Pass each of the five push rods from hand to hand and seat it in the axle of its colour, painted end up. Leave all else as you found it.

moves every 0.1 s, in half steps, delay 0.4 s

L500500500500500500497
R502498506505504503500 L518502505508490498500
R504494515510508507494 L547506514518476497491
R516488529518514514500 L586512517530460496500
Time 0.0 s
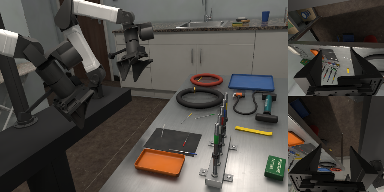C523 R439588409530592527435499576075 L478580482511587451554536576075

R530482539527520515493 L623516515540448493491
R549476547535526519500 L652520507544438487500
R565470552541530522493 L669522496545432481491
R578466555546534522500 L678522483540426474500
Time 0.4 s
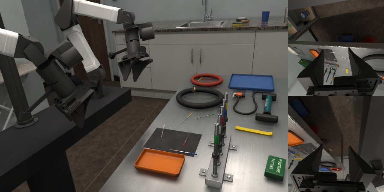C523 R441587410530591528437497578069 L482580483513589456550532580064

R586462555550534523493 L679524472534426467493
R589462550551534525500 L675524459528426461500
R591462543553534526493 L671526443521426457492
R593464536554532528500 L663526431515428452500
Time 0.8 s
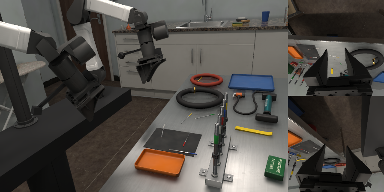C523 R451583416529588539448480583055 L502584481524595478531514594046

R596464529554532528492 L656526420508428448493
R595464521554530528500 L648526412503432445500
R593464511554528528495 L637528405497436445496
R586468503549524528500 L620532410494446450500
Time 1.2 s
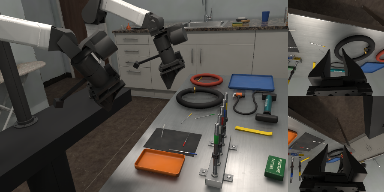C523 R467578421530579553465457583041 L524589472541591500503499600031

R574472498544520525500 L598538420492458457500
R559480494535516519500 L566542446496472470500
R541490490525512514500 L533546478500484485500
R525496493 L514538498501490496500
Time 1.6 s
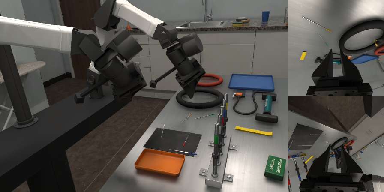C523 R484574422532568566481437575028 L542595458558581514478499597020

R512498497508504506497
R502498501505500505497
R499500502503500503497
L502504501
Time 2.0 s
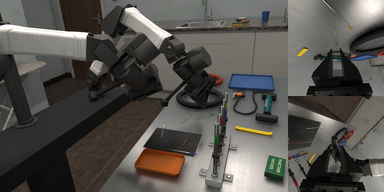C523 R493572420533561572490426567028 L549602452563575519468502595020

hold
hold
hold
L506504500
L520512496496502493500
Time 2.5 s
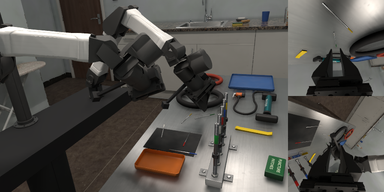C523 R494572419534560573490426566025 L549603452563575520468502595020

L533524493493506490500
L529534498496506493500
L517538501498504499500
L505534503501504504500
L499530504
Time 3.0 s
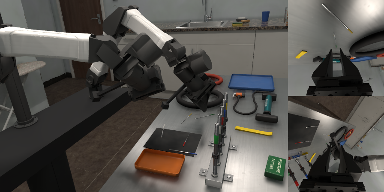C523 R494572419534560573490426566025 L549604452563575520467502594020

L497522503
hold
L498512501501502502500
hold
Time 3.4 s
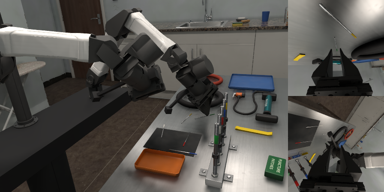C523 R494572419534560573490426566025 L552609453564575519468503595020

L498510501501502502480
hold
hold
hold
hold
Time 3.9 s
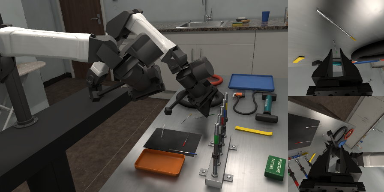C523 R494572419534560573490426566025 L551610453563575519469503595020

hold
R509506495510504514500 L493492496499502502500
R521508488518508520500 L489470484496504501500
R521508488519508522500 L481444464488514495500
L471420442478524488500
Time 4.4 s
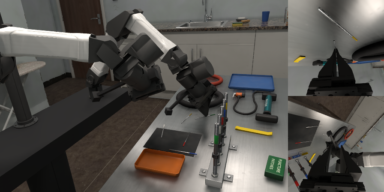C523 R494572419534560573490426566025 L552610452564575518469503595001

L451406414467536480500
L432400392459548474500
L413396383456556469500
L399394385453560466500
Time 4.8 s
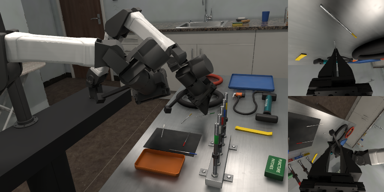C523 R498573417533558575496422562025 L550604449566574513473507596001

L387396395453562466500
L378400406452564464500
L367404419454564463500
L359412434454564463500
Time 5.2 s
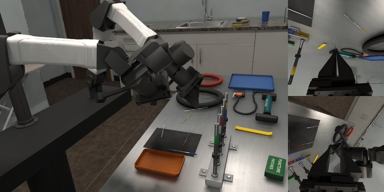C523 R497573417532557576498421561025 L536591436573567485496525597001

L357420451457562464500
L363430464461558465500
L388452480470546473500
L419472492480532481500
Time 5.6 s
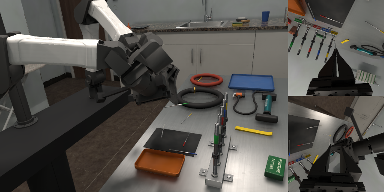C523 R497573418532557576498420561025 L515580426572551452527542586001

L451484497
L477490498
hold
hold
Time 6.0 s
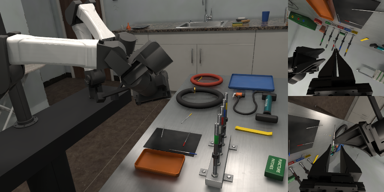C523 R497573418532557576498420561025 L496574424563534430551549570001

R503510510502502508500
R509518516501502510500
R513520517500502508500
R515518515499502504495
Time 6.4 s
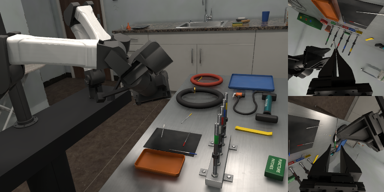C523 R497573418532557576498420561025 L493574424561532427555550567001

R517518516500502500500
R521520517499502498496
R519516515
R516512512
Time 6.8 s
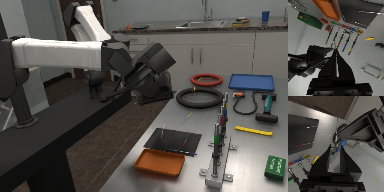C523 R500574420531557576499420560020 L493574424561531427555550567001

R510508506
hold
hold
hold
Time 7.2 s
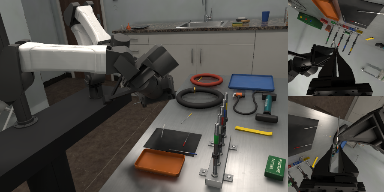C523 R501576422531557576499420560016 L493574424561531427555550567001

R506504500498502499484
hold
hold
hold
hold
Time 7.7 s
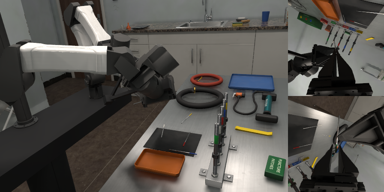C523 R502576422531557576499420560006 L493574424561531427555550567001

hold
L497496497499502498519
hold
hold
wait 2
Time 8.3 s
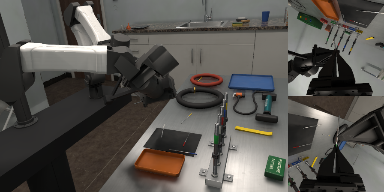C523 R502576422532557576498420560002 L493574424561531427555549567001

hold
R512502492498502492500 L493502506502502501500
R522498481494502485500 L489504512505504505500
R541494468487504470500 L487498514506504507500
R558486455481504455500 L489492512507506510500
R576478437473508443500 L499488504508506514500
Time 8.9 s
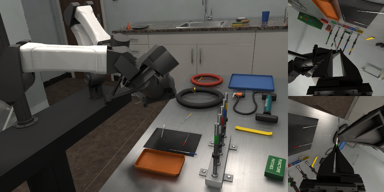C523 R502576422532557576498420560002 L493573424561531427555549567020

R592466420468510432500 L513488494508506521500
R602454407462512425500 L530492481508506529500
R609444394459516420500 L546498470509506533500
R610432382454518417500 L560504462508504537500
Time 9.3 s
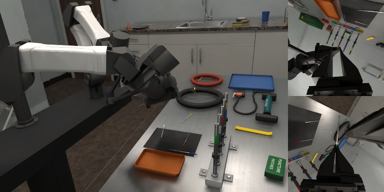C523 R507576417540557572490424565002 L493570425560532427555550567020

R608420368449522417500 L570508460507504540500
R605404358447526415500 L576516460505504540500
R599392349445528416500 L579520463503504541500
R584382349444530420500 L581528469504504543500
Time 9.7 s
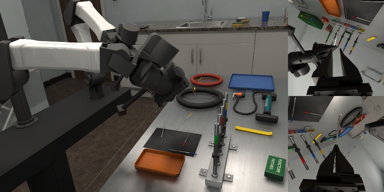C523 R519571404561552560474441577002 L502567421556539427551553568020

R570378351446532426500 L582532473502502543500
R552392369454530440500 L583538478501502541500
R538418392464526454500 L581542485499500540500
R527462426476518474500 L571542492498500536500
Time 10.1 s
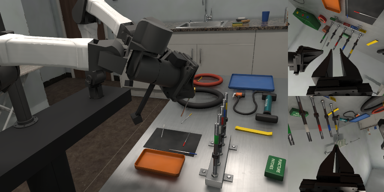C523 R531560384583538541469470590002 L517567415550548428542559569020

R519502457487510489500 L559536496499500532500
R512516478 L546526500498500523500
R510520491 L534518501499498517500
R507514496498500501500 L516512504
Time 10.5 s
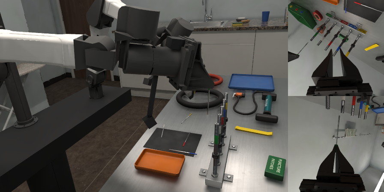C523 R537549368594524524477493597002 L533572412543555428532565569020

hold
L498506501500500506500
L496504499
hold
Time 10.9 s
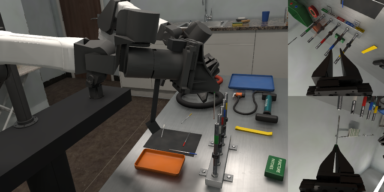C523 R538551365595524522479496598002 L540574412540557428526568569020

hold
R505508505499498498500
R508514508501494496500
R510516507
R508514506499496498500
R507510504
